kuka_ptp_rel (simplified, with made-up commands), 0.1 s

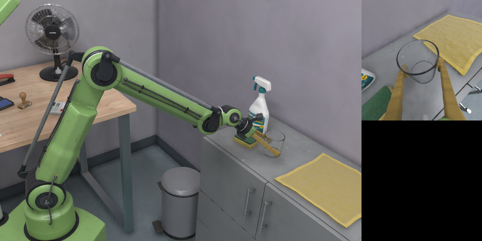R joints 51 27 123 -16 39 -159, 582 -741 878, 34 -71 -61, -90 -44 1, 84. Torso joints 22. Camera -816 -789 1796, 81 27 -52, 33 -94 3

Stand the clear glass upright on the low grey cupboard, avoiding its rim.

PTP_REL {A1 -0.01, A2 0.51, A3 0.78, A4 -0.03, A5 -0.01, A6 0.02}
GRIP(65.0)
